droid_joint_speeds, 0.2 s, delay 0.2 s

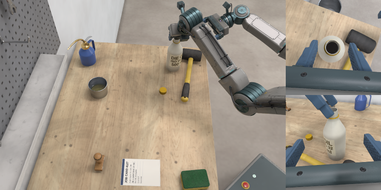R joints 35 -10 65 60 -70 107, 748 55 1079, 33 90 -28, 94 -34 0, 110. L joints 41 -2 77 14 -89 -25, 784 164 1099, 47 -27 -84, -50 -87 0, 56. Torso joints 915. Camera 177 893 1878, 46 -40 -79, -65 -76 1

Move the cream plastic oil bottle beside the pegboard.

[0.00, 0.00, -0.01, 0.00, 0.00, 0.00, 0.00, 0.00, 0.00, -0.01, 0.00, 0.01, 0.00, 0.49, 0.000]
